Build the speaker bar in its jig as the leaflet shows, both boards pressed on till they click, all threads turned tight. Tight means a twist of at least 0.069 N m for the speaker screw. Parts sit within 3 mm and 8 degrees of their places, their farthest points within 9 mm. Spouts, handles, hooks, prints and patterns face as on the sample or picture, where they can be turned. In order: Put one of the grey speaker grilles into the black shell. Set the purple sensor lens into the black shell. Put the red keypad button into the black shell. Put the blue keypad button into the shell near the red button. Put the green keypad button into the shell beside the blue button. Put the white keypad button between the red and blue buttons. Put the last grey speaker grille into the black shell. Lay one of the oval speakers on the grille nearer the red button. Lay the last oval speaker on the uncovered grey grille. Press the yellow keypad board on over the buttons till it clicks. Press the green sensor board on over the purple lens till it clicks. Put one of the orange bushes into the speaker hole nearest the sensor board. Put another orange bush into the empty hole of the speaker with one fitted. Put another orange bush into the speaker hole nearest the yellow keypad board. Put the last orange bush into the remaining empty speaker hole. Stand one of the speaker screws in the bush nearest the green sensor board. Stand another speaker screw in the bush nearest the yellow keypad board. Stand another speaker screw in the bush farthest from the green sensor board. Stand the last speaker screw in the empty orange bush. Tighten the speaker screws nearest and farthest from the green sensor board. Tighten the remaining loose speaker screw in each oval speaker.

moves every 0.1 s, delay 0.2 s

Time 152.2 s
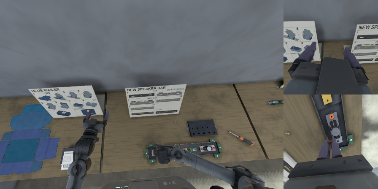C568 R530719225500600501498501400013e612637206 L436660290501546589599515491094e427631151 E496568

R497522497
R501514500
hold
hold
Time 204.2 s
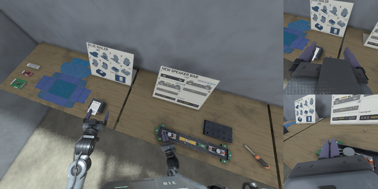C568 R543722257480516597598500520008e587642181 L433659286501546589599514492094e425630147 E496568

R484499495
R486500496
R491501498
hold
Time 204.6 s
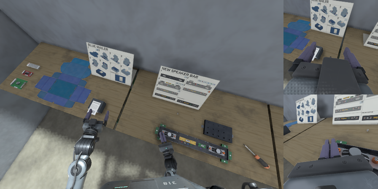C568 R538721255480516597598500520008e585643180 L433659286501546589599515492094e425630147 E496568

R499500500
hold
hold
R503500501 L508505499499503500460
R506500502 L518511499498506500460
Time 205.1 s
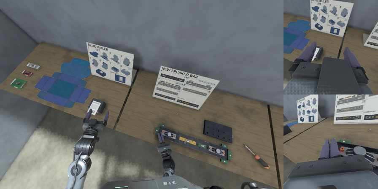C568 R535721254480516597598500520008e583643180 L433659286501546589599514492094e425630147 E496568

R511500503 L533519498496510500460
R516499504 L545526497495514500500
R517500504 L552531496494517500460
R514501503 L554533495493518500460
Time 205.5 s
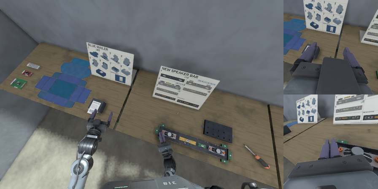C568 R538721255480516597598500520008e585643180 L441664285509549587597514482083e424630148 E496568

R508502503 L554533495493518501462
R504503502 L555532495493518501500
L555532496493518501500
L554533496494518501500
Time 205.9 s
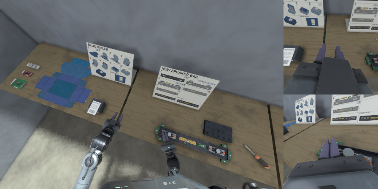C568 R543721256480516597598500520008e588642181 L461676283527556578591512460033e423635155 E496568

L554533495493518501500
L555532495493518501500e514517533
L555532496493518502500
L555532496493518503500
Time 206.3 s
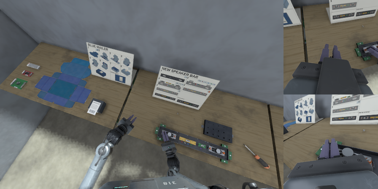C568 R544722257480516597598500520008e588642181 L488693281547564560574508433016e425643168 E496568

L552531496494517503500
L548529496494515502500
L536521496495511502500
L523513497497507501500
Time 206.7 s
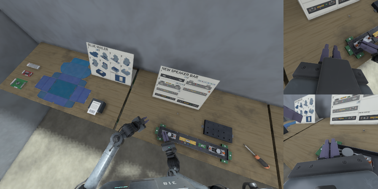C568 R544722257480516597598500520008e588642181 L512707279558571539553503415016e433649184 E496568

L510507498499504501500
hold
hold
hold
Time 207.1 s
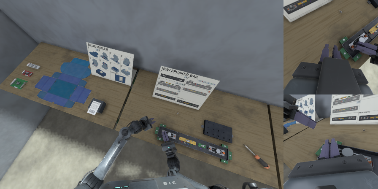C568 R544722257480516597598500520008e588642181 L524714278561574529543500409016e439650193 E496568

hold
R500500500501500500500
R500501500503500501500
R500501501505500501500
R499501500505500501500
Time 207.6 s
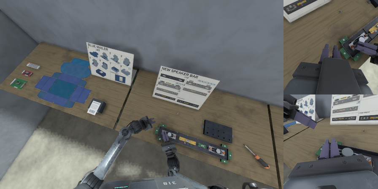C568 R544722257480515597598500520008e587642181 L524713278561574529542500409016e439650193 E496568

R500500500
hold
hold
hold
